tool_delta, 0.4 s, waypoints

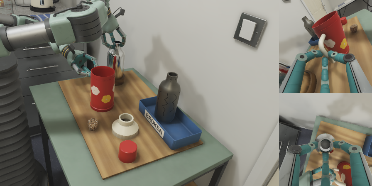R -68 415 1038, 30 91 30, 30 21 -93, 33, tips 0 -29 146, 26 15 146, -12 7 145. L -143 514 919, 77 27 -57, -60 0 -80, 12, tips 0 15 146, 15 -8 145, -8 -7 145. Base. Camera 622, 6 54 84, 99 -11 0

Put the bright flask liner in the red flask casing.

R504498492500500500484t500507498i491494497m507496497 L500500500500500500488t500485493i500507498m499510498 B500500500
